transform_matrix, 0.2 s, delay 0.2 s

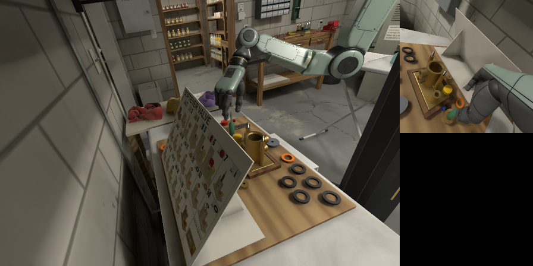R 543 133 152, 2 4 -100, 52 85 4, 36, tips 20 18 149, 20 93 150, 8 52 90, -13 48 80. Base. Camera 499 752 476, 24 -80 -55, -97 -20 -13
matrix: -0.855 0.518 0.021 0.543 0.519 0.854 0.037 0.133 0.002 0.042 -0.999 0.152; gripper: 0.036; thumb: 0.020 0.018 0.149; index: 0.020 0.093 0.150; middle: 0.008 0.052 0.090; ring: -0.013 0.048 0.080
base: 0.000 0.000 0.000

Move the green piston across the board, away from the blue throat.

matrix: -0.737 0.674 0.047 0.553 0.675 0.736 0.048 0.105 -0.002 0.067 -0.998 0.168; gripper: 0.014; thumb: 0.020 0.033 0.149; index: 0.020 0.079 0.150; middle: 0.008 0.053 0.090
